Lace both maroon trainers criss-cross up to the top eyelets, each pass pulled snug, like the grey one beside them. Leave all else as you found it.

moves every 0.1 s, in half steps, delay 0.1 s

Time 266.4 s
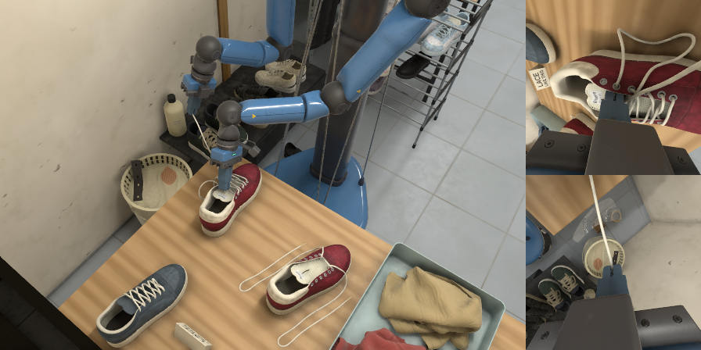C554 R444766504470593480419464454003e515747563 L473782440491585449555547569002e556734489

L504500495
L505500496499500498500
L504498499493494490500
L504496499488490484500
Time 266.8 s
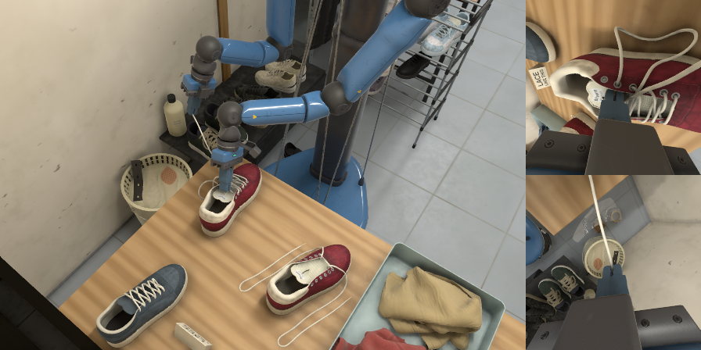C554 R444766504470593481419464454003e515747563 L474782439495584447555547569002e555733489

L507492500486488481500
L510492497487488482500
L511488494492494489500
L514484489496500495500
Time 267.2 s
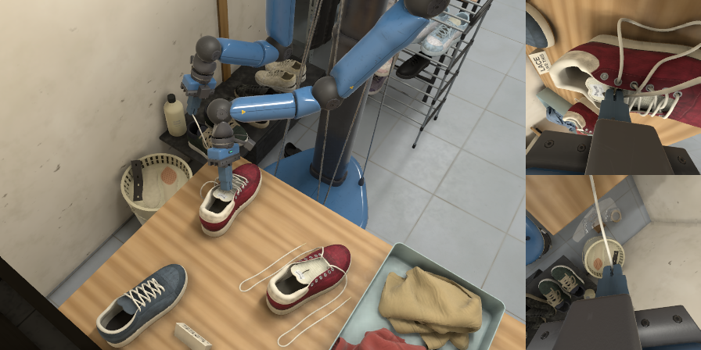C554 R444766504470593480419464454003e515747563 L476781439508579440556547569002e550730490

L523482480
L532480476
L540484473
L543490470499500498500
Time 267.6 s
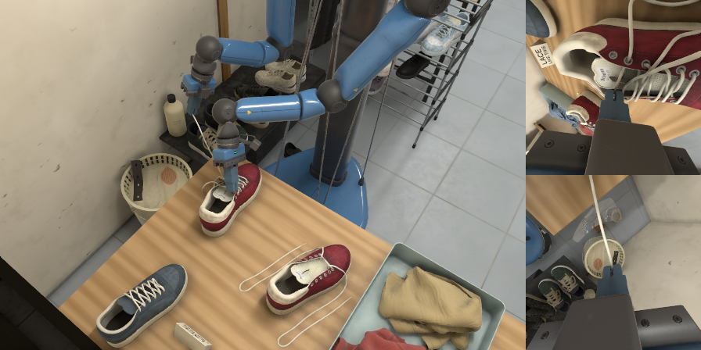C554 R444766504470593480419464454003e515747563 L481777434508579439557547568002e553732489

L538498474
L527502480500500500511
L514502489
hold
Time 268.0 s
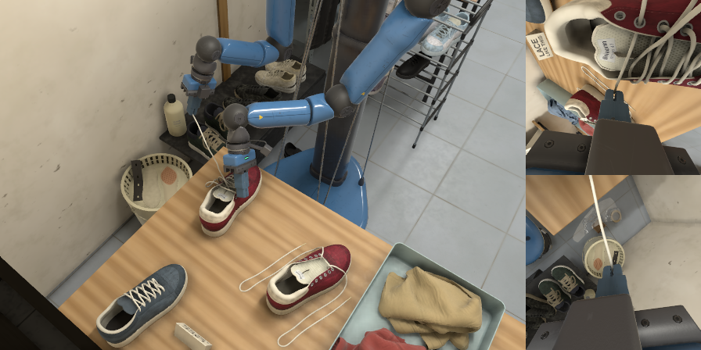C554 R444766504470593480419464454003e515747563 L489777429508579439557546568002e560736488

hold
hold
hold
L498500501503498498500
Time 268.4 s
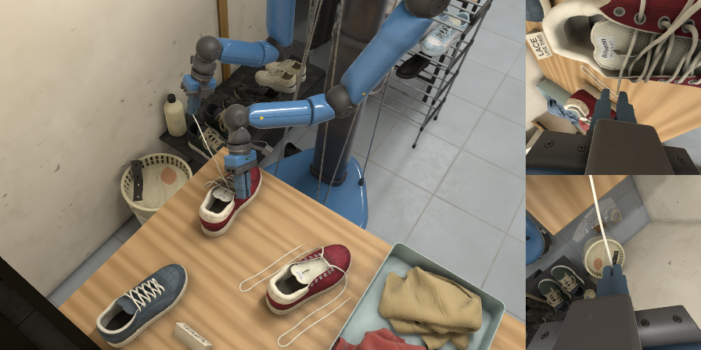C554 R444766504470593480419464454003e515747563 L489777429508579439557546568013e560736488

L492502509526488485500
L484500515548478474500
L475500516538486481500
L472508516519500496500
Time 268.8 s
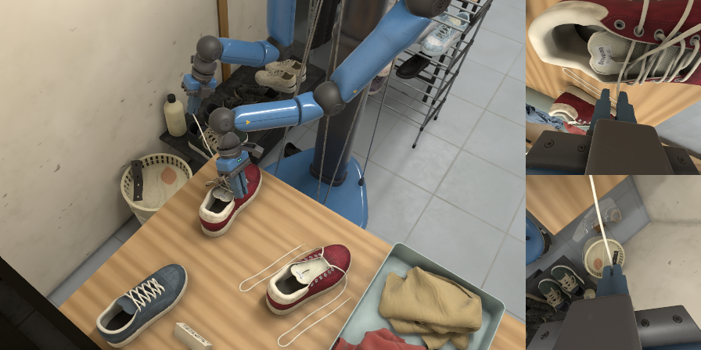C554 R444766504470593480419464454003e515747563 L486776431524588459554523581013e550728483

L476512518508510511500
L481508514506516521500
L488506511505518524500
L490502507505516524500
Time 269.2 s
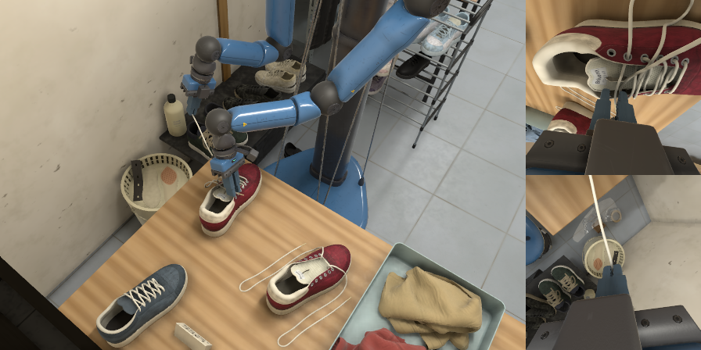C554 R444766504470593480419464454003e515747563 L481779434513592464558522578013e548727482

L492502503505510516500
hold
hold
hold
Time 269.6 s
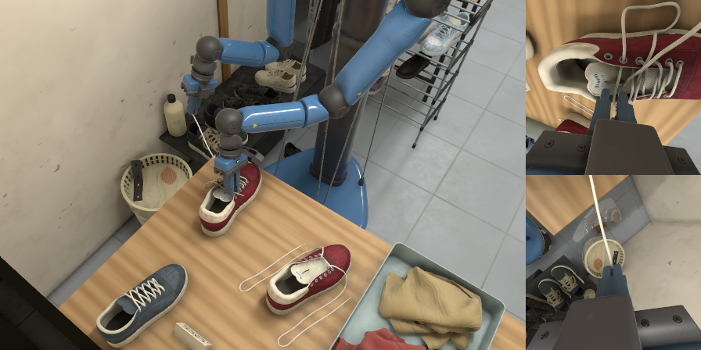C554 R444766504470593481419464454003e515747563 L480779435502594466561526575013e554731483

hold
hold
hold
hold
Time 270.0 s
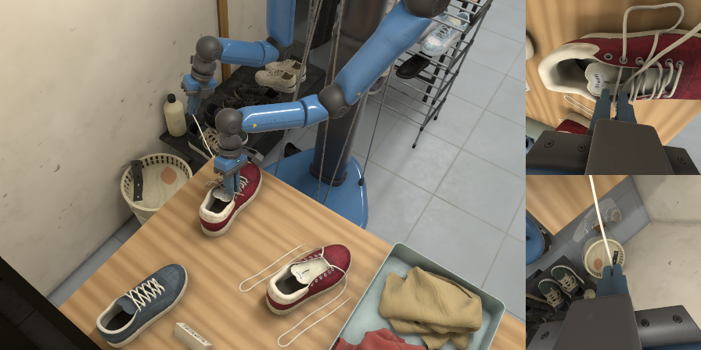C554 R444766504470593480419464454003e515747563 L480779435502594466561526575013e554731483

hold
hold
hold
hold
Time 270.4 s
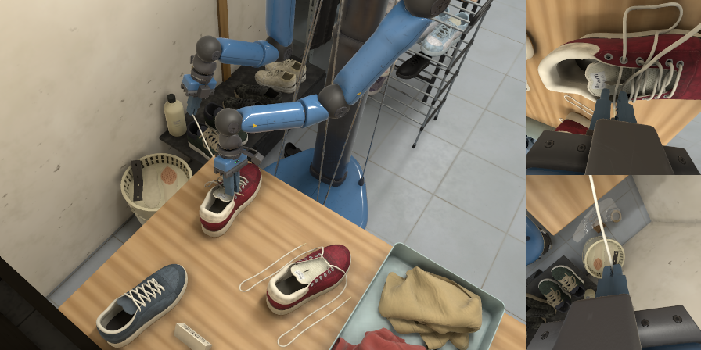C554 R444766504470593481419464454003e515747563 L480779435502594466561526575013e554731483

hold
hold
L504498499500492507500
L507498500500484513500
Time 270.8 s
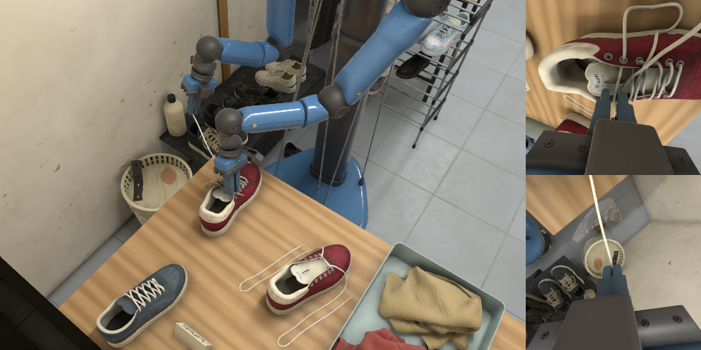C554 R444766504470593480419464454003e515747563 L480779435500594466558527576013e554731483

L507500500501482514500
L504502499502484513500
L502502499502490509500
hold
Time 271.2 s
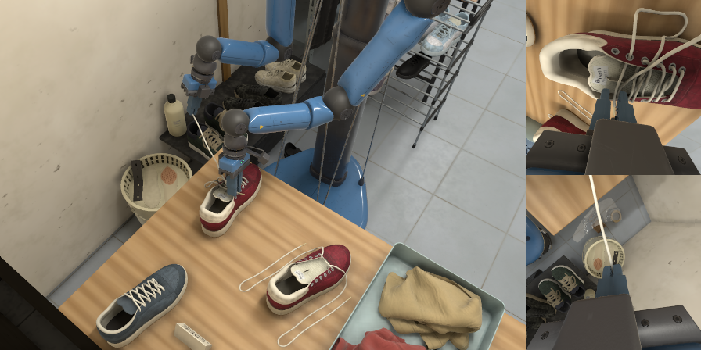C554 R444766504470593480419464454003e515747563 L481780435496594467547531583013e558733483

hold
L500500500500502500487
hold
hold
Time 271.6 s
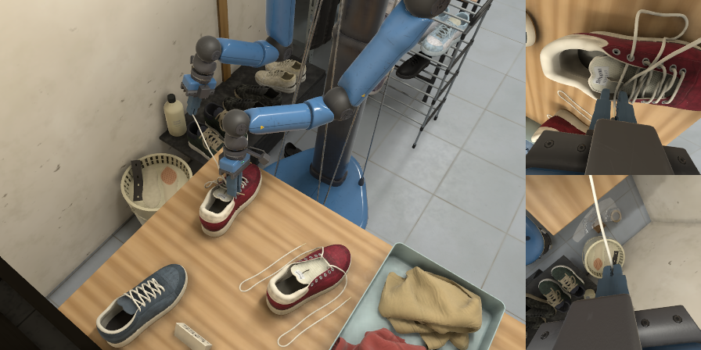C554 R444766504470593480419464454003e515747563 L481780435495594467547531582013e558734483

hold
L501498502
L502494503
L506488505
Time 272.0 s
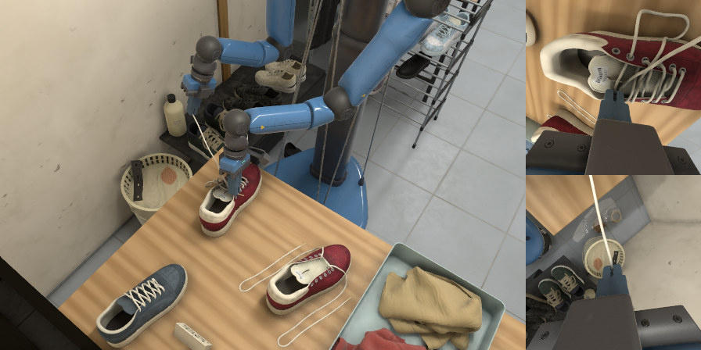C554 R444766504470593481419464454003e515747563 L481779435495594467547531582003e558734484

L517482502
L522482499
L516488498
hold
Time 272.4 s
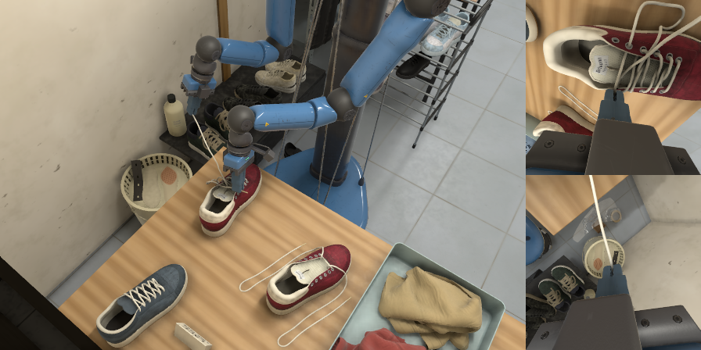C554 R444766504470593480419464454003e515747563 L485776435495594467547531582003e560735484

hold
hold
hold
hold
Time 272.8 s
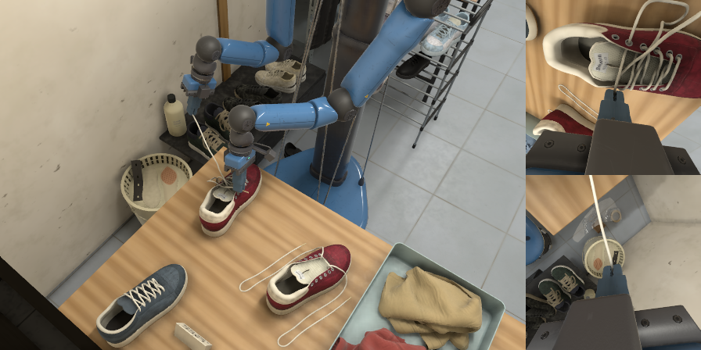C554 R444766504470593481419464454003e515747563 L485776435495594467547531582003e561735484

hold
L526480495486496488500
L556462488472494473500
L580454483471492472500
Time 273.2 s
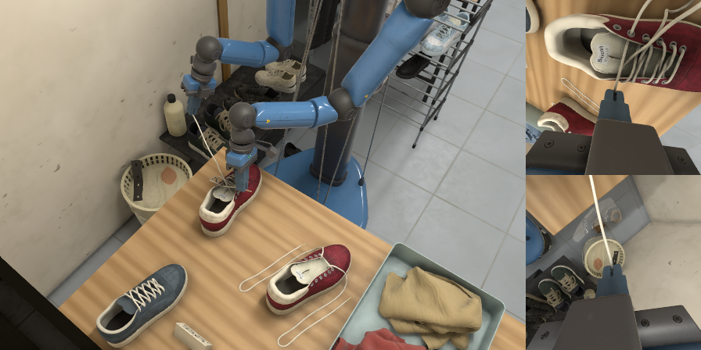C554 R444766504470593481419464454003e515747563 L489773434502592460548534581003e561735485

R499498498500498500500 L594454475475490476500
R488496487502492503500 L602464466485492486500
R472494473504486509500 L604474459498496497500
R452490453509476516500 L605482453504498505500
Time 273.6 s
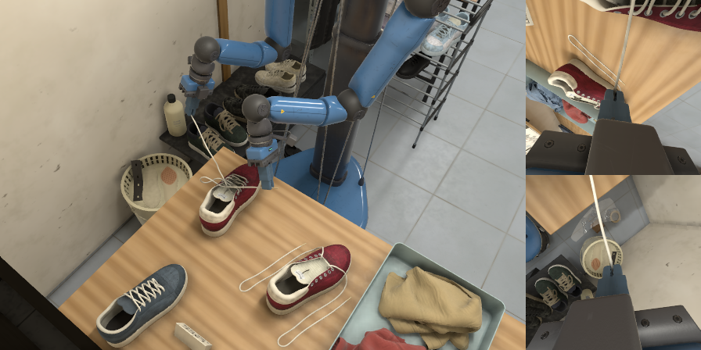C554 R442766502469593480422463450003e514747562 L509764428516584448548539578003e568739488

R437488440512468519500 L601486454504500509500
R429486436513466520500 L593488457503502510500
R431486439513466520500 L584488462503502510500
R443486451510472517500 L568490471
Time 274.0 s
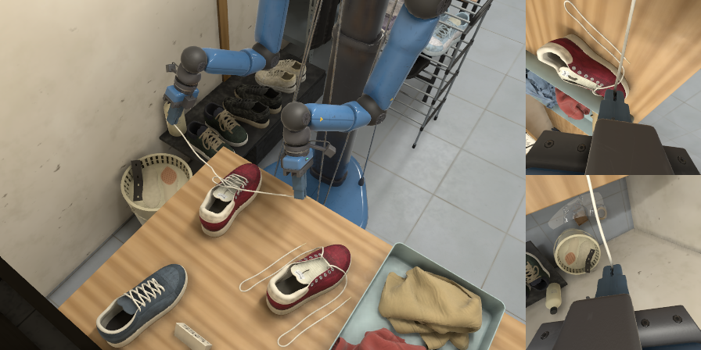C554 R426763488460590480444459428003e501746549 L533761417508587451546540579003e586745489

R455486464507478512500 L552494479501500504500
R463486478504484509500 L541496484
R469486486502490506500 L532498489500500503500
R484492492501494502500 L517498492
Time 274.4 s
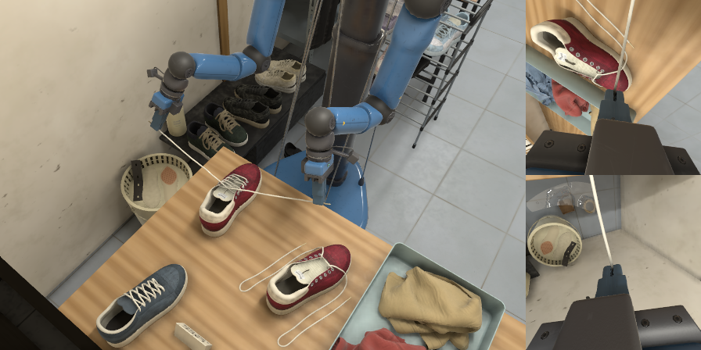C554 R418761482457588479456459420003e496744545 L542760414506587452545541579003e590745490

R496498498
hold
hold
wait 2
R517504512499508498500 L503504520502494503500
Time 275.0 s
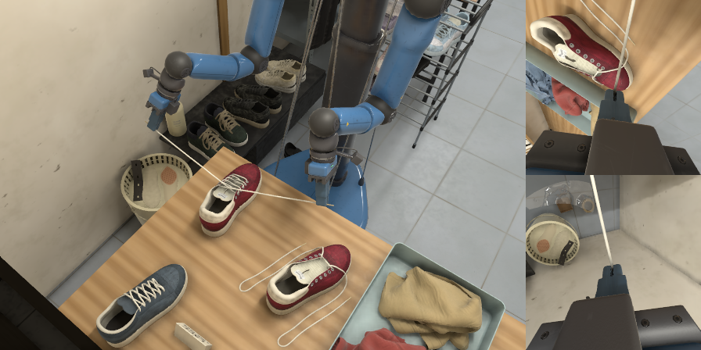C554 R417760481457588478458459419003e495744544 L543760413505587452545541579003e591746491

R538510527498518494500 L504512545503486508500
R563518543498528491500 L504518575503476510500
R582524556497536490500 L503524598502468513500
R586526558496542491500 L503526603503464518500
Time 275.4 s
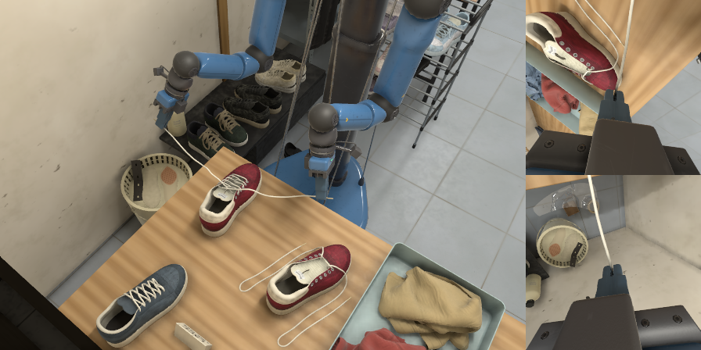C554 R427763488458589484443460428003e504746551 L543763425507588454531542585003e598747498

R579524548493546490500 L500526600506460521500
R566518528483554488500 L489526586513452530500
R553512507475564484500 L482526569517444540500
R540506490468568481500 L476524551524440545500
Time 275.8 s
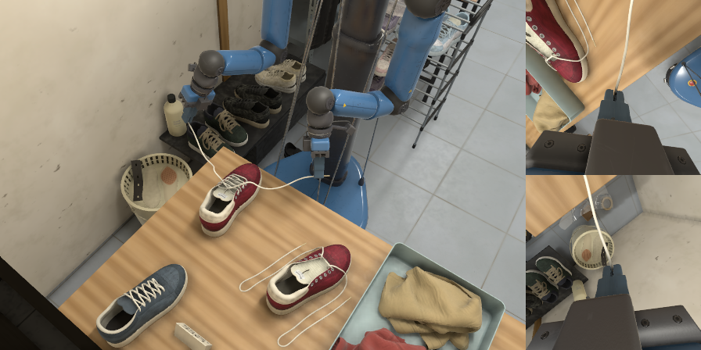C554 R442767497460591491421460453003e511747559 L543768444504591459499541591003e604747502

R534502482467572480500 L473520540529438546500
R530500477468574477500 L474516535531436544500
R529498476468576477500 L472516533534436542500
R530498477470576477500 L474516532536436538500
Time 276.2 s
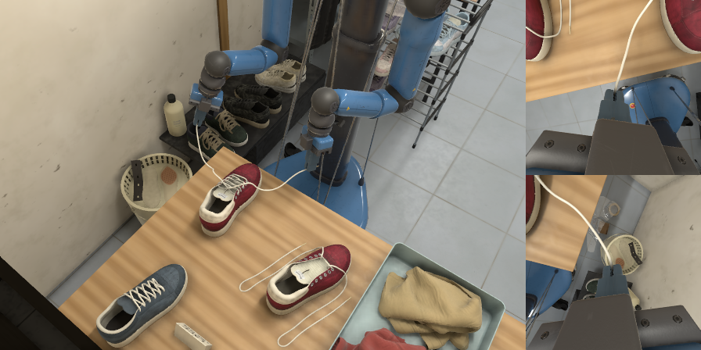C554 R450768493468594488405469510003e511747559 L537773454488596476447514583003e608747505

R530500477472576476500 L476516531539436536500
R530500477475576476500 L476514531542436533500
R529500476478576474500 L476514531542438529500
R528500471477576472500 L478512527540446523500
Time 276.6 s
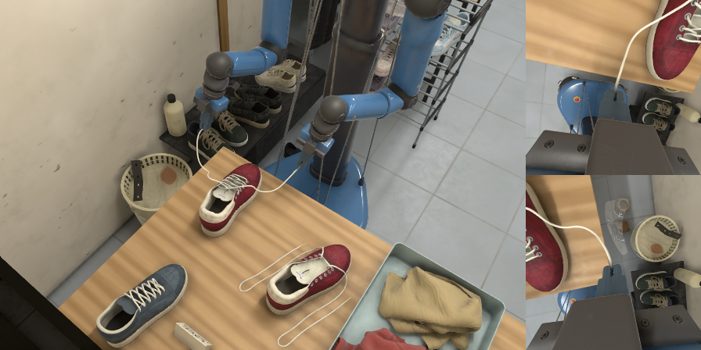C554 R457768488477596484425493566003e510747558 L532776461469595495415475547003e612746508

R525504466477576472500 L481510522537454520500
R518510454477574472500 L488508514528466514500
R511514442476568471500 L493506510516480508500
R500520430474558472500
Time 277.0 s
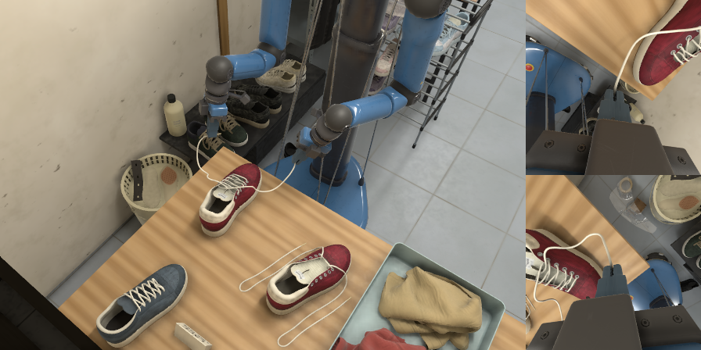C554 R462769480486597478474518595003e509747555 L528779466455589506411455506003e614746511

R491526422472550476500 L498500501501498502500
R486530418473544478500
R484530419473540478500
R481528422473538478500
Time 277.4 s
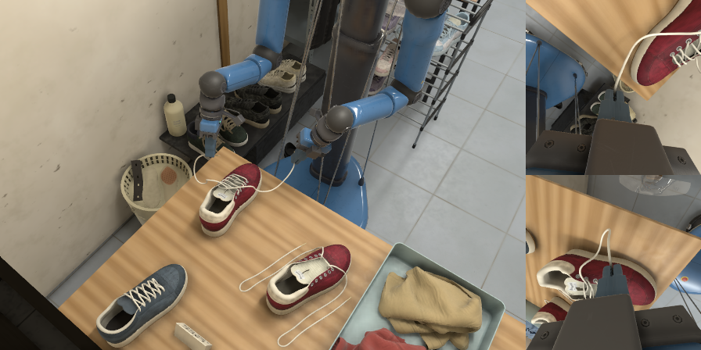C554 R461775464493593464517537591003e505746549 L527779466453588507412453501003e615745511

R482526426473536478500
R487520442478528481500
R491514462486520488500
R496506481492510493500
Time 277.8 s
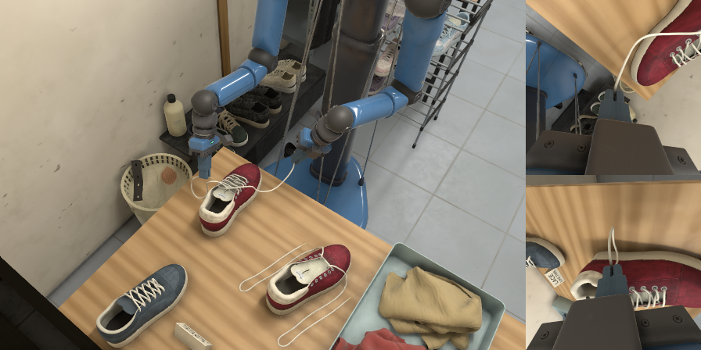C554 R457781447497585448548547574003e502745544 L527779466453588507412453501003e615745511

hold
hold
hold
hold
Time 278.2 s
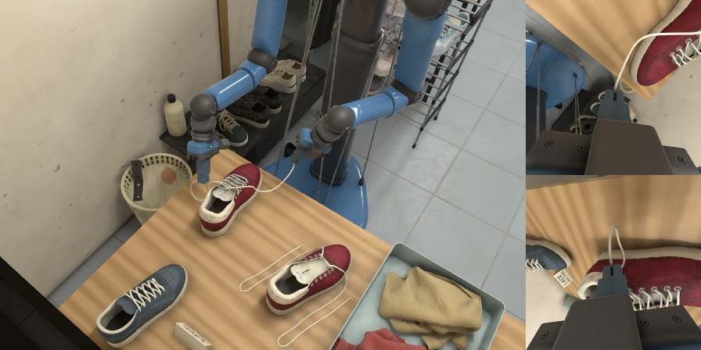C554 R457781446497584446551548572003e501745544 L527779466453588507412453501003e615745511

hold
hold
hold
hold
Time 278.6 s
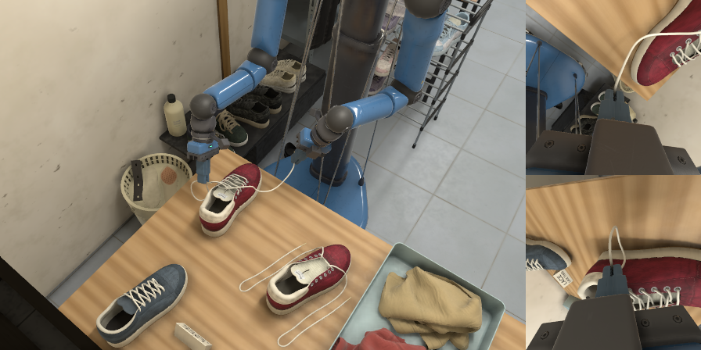C554 R457781446497584446551548572003e501745544 L527779466453588507412453501003e615745511

R501500502506508508500
R503500500512516516500
R506498501513518518500
R506498501512516516500
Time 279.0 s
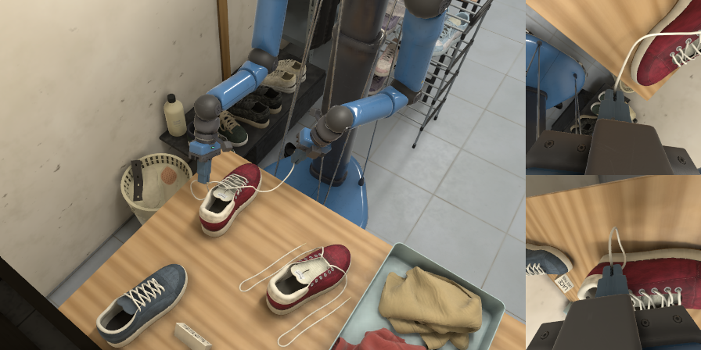C554 R458782446487587452552547571003e503745543 L527779466453588507412453501003e615745511

R506500498507510510500
R504502495
R504502495
R506502495
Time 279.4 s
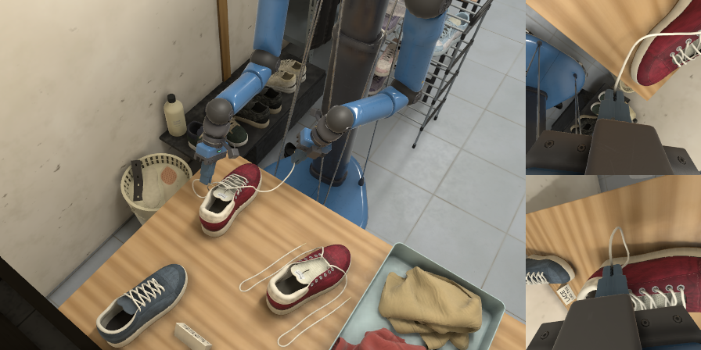C554 R458782445479588457554547570003e504745542 L527779466453588507412453501003e615745511

R506502495
R505500496
R505498496498498497500
R506500495495496494500
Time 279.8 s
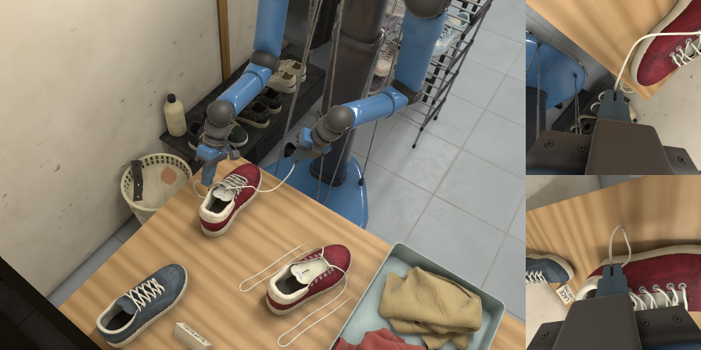C554 R460782444479588457554547570003e504745542 L527779466453588507412453501003e615745511

R506502495493494490500
R506502495493492490500
R505500496495494494500
R505500496496498495500
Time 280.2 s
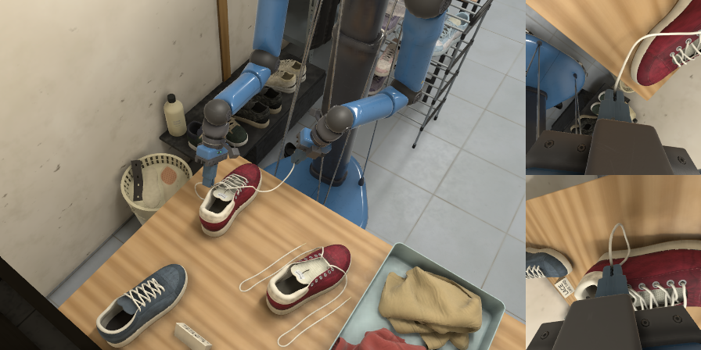C554 R461782443486587452554547570003e503745542 L527779466453588507412453501003e615745511

R505504496493492488500
R502506496487486480500
R500504497489490486500
hold
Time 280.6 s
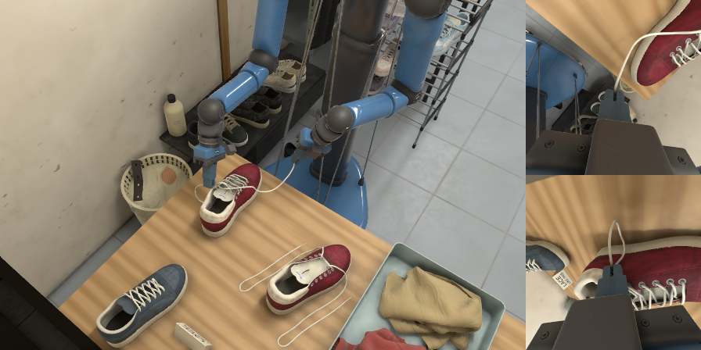C554 R462783442499584445554547570003e502745543 L527779466453588507412453501003e615745511

hold
hold
R500502500502500499510
hold
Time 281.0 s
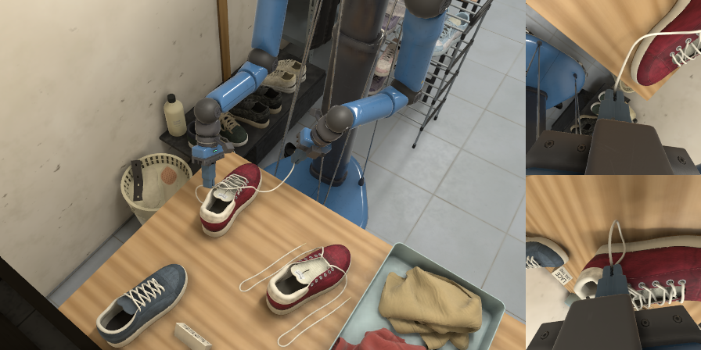C554 R462783442499583445554547570003e502745543 L527779466453588507412453501003e615745511

R500502500500500500500
hold
hold
hold
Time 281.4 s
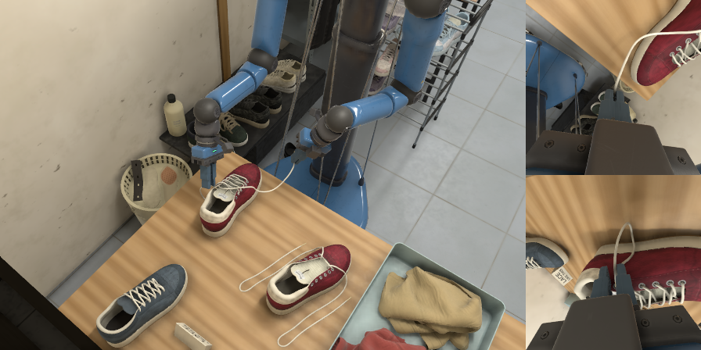C554 R461783443500583445554547570013e502745543 L527779466453588507412453501003e615745511

R503490508501498502500
R506472521502496503500
R506460551511484514500 L495492494501494494500
R507462590524462529500 L487482482501482484500
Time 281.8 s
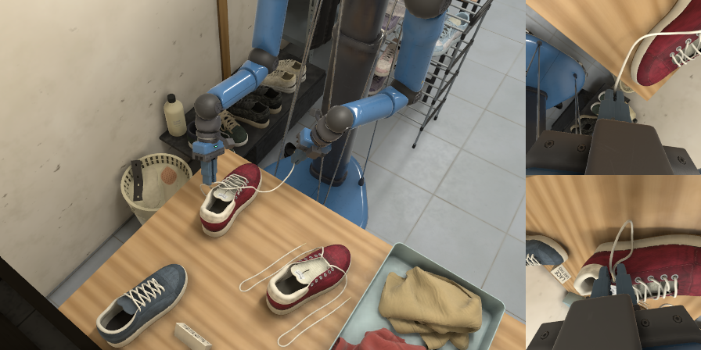C554 R462778448499585448547546575013e503745546 L527778465455589506411455499003e614746510

R508466614535446536500 L473472468502464476500
R510468623540440537500 L460462450500444470500
R511480624536434525500 L450468440499434476500
R514498622528426507500 L445484437498434491500
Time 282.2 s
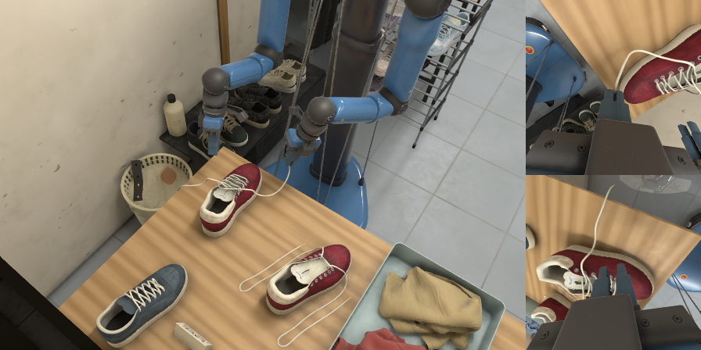C554 R465772471493594467505533594013e507746552 L520772457470595495409470471003e603747501

R519516608510424490500 L442502436496440505500
R523532588488428477500 L444514439495450516500
R521536564475442474500 L445522444497458522500
R514528542474462479500 L445528444498460524500
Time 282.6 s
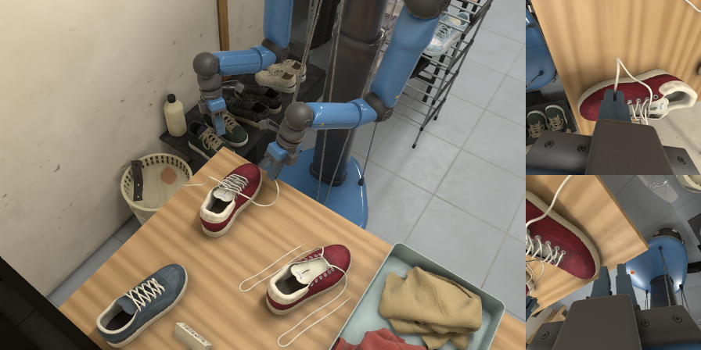C554 R469777493522592468456539581013e514747562 L506774442470593480434464434003e589746493

R507516522482480489500 L445530441498462527500
L447530443498464527500
R500502500 L455526451500470523500
L466518465499480518500
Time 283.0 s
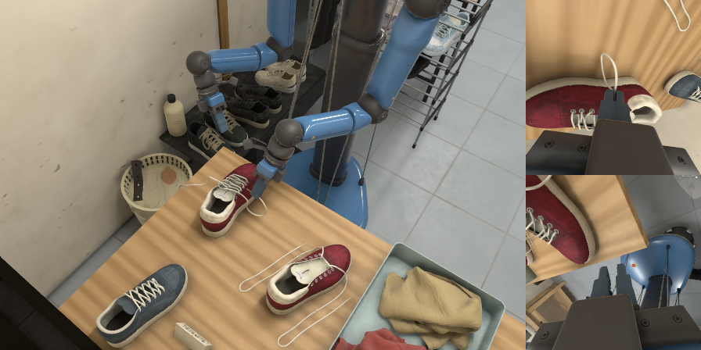C554 R470779496530588463451548573013e516747563 L496780431461587471459455421003e585745491

L481510482500488513500
R501500502 L495504494
hold
hold
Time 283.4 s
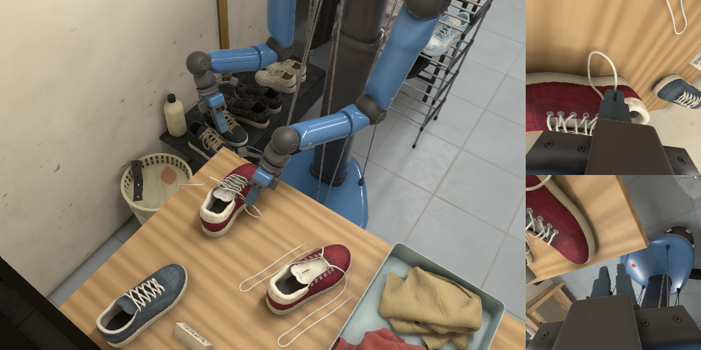C554 R470779496529588463451547573013e516747563 L492782428457584468468452418003e584744489

L500500500
hold
hold
hold
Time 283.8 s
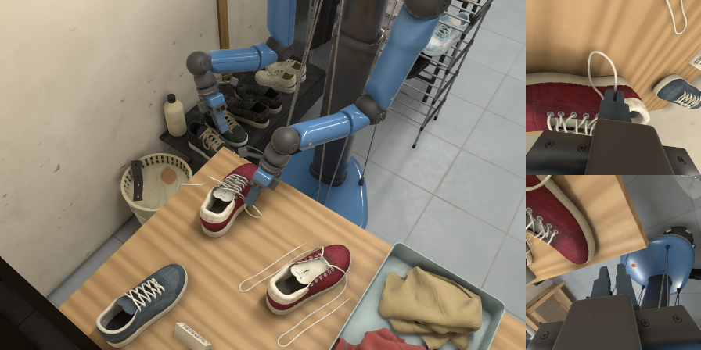C554 R470779496529588463451547573013e516747563 L492782427457584468468452418003e584744489

hold
hold
L500498500496496491500
L498496501492492479500
